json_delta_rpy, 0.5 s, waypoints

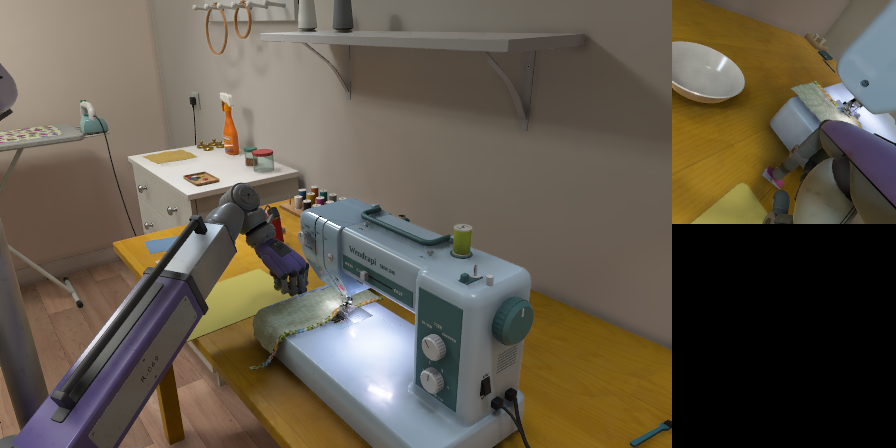R 363 471 21, 2 3 -100, 84 -54 0, 5, tips 17 30 104, 21 64 123, 6 36 87, -9 32 78, -18 33 70. Camera 467 -530 579, -1 93 -37, 100 0 -2

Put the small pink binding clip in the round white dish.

{"arm": {"position": {"x": 21.1, "y": 38.6, "z": -0.9}, "grip": 0.08, "thumb": {"thumb_x": 0.1, "thumb_y": 0.1, "thumb_z": 0.0}, "index": {"index_x": 0.9, "index_y": 8.3, "index_z": 1.2}, "middle": {"middle_x": -0.1, "middle_y": -0.2, "middle_z": -0.7}, "ring": {"ring_x": -0.1, "ring_y": -0.8, "ring_z": -1.4}, "little": {"little_x": 0.5, "little_y": -0.2, "little_z": 0.8}}}
